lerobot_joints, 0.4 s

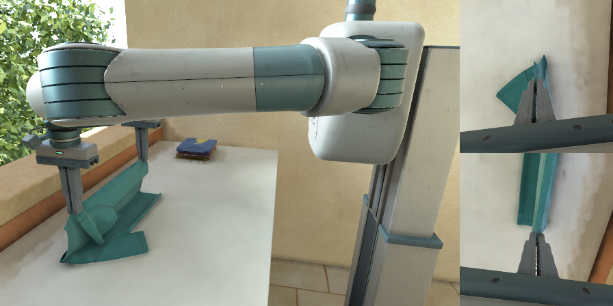R joints 88 31 -101 83 -90 78 -39, 690 -199 955, 0 0 -100, 100 0 0, 4. L joints 89 30 -101 82 90 -78 -38, 692 188 955, 0 0 -100, 100 0 0, 4. Torso joints 790. Base. Camera 215 797 1339, 15 -94 -32, -99 -17 3
{"right_j1.pos": 88.3, "right_j2.pos": 31.4, "right_j3.pos": -101.2, "right_j4.pos": 82.6, "right_j5.pos": -90.4, "right_j6.pos": 77.7, "right_j7.pos": -38.5, "right_grip.pos": 3, "left_j1.pos": 88.5, "left_j2.pos": 30.1, "left_j3.pos": -101.5, "left_j4.pos": 81.7, "left_j5.pos": 90.3, "left_j6.pos": -77.5, "left_j7.pos": -38.4, "left_grip.pos": 3, "t1.pos": 789.7, "forward.pos": 0.0, "left.pos": 0.0, "turn_left.pos": 0.0}

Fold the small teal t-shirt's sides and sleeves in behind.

{"right_j1.pos": 88.3, "right_j2.pos": 33.6, "right_j3.pos": -101.6, "right_j4.pos": 88.4, "right_j5.pos": -91.5, "right_j6.pos": 77.4, "right_j7.pos": -34.7, "right_grip.pos": 3, "left_j1.pos": 89.4, "left_j2.pos": 32.0, "left_j3.pos": -103.3, "left_j4.pos": 87.4, "left_j5.pos": 90.1, "left_j6.pos": -76.3, "left_j7.pos": -34.8, "left_grip.pos": 3, "t1.pos": 784.0, "forward.pos": 0.0, "left.pos": 0.1, "turn_left.pos": 0.0}
